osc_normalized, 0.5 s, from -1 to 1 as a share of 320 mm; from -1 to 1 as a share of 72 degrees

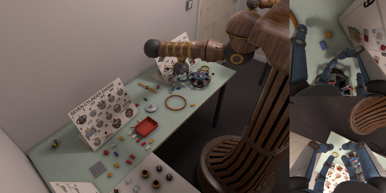R 435 -301 1116, 0 0 -100, 10 100 0, 43, tips 0 -32 179, 32 0 179, 0 31 179, -32 0 179. L 615 122 835, 0 0 -100, 92 38 0, 10, tips 0 15 163, 125 0 173, 0 -15 164, -125 0 173. Base. Camera -408 981 1965, 64 -32 -70, -52 -85 -9

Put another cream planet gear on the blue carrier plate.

[0.000, 0.000, 0.000, 0.000, 0.000, 0.000, 0.56, 0.000, 0.000, 0.000, 0.000, 0.000, 0.000, 0.000, 0.000, 0.000, 0.000, 0.000, 0.000, -0.005, -0.010, 0.156, -0.001, 0.001, 0.158, 1.00, 0.000, 0.003, 0.003, 0.007, 0.000, -0.005, 0.000, -0.005, 0.003, -0.006, 0.000, -0.004, 0.000, 0.000, 0.000]
